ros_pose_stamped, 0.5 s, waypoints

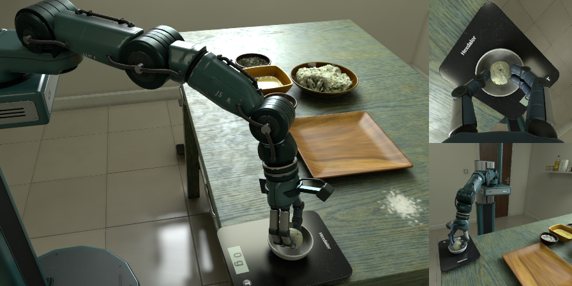R 594 -389 59, 15 -28 -95, -69 -72 10, 30, tips 0 -23 122, 10 21 123, -10 22 123. Camera 358 -861 648, 15 79 -60, 98 -19 0
pose: {position: {x: 0.5937, y: -0.3886, z: 0.0587}, orientation: {x: 0.918, y: -0.360, z: 0.125, w: 0.106}}
gripper: {position: 0.0298}
thumb: {thumb_x: 0.0000, thumb_y: -0.0226, thumb_z: 0.1223}
index: {index_x: 0.0097, index_y: 0.0212, index_z: 0.1228}
middle: {middle_x: -0.0097, middle_y: 0.0221, middle_z: 0.1230}

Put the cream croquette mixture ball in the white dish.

pose: {position: {x: 0.5935, y: -0.3887, z: 0.0520}, orientation: {x: 0.918, y: -0.360, z: 0.125, w: 0.106}}
gripper: {position: 0.0281}
thumb: {thumb_x: 0.0000, thumb_y: -0.0212, thumb_z: 0.1219}
index: {index_x: 0.0097, index_y: 0.0203, index_z: 0.1226}
middle: {middle_x: -0.0097, middle_y: 0.0211, middle_z: 0.1228}
